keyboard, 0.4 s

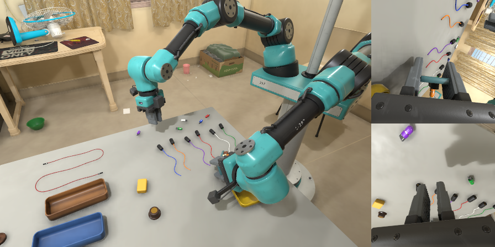R -119 493 678, 12 98 -15, 55 6 83, 15. L 96 533 479, -48 52 71, -32 -85 41, 33. Camera 573, -1 60 80, 100 1 0

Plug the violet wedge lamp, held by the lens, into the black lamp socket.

R> a48 f21 w23 i10 e41 j1 L> x33
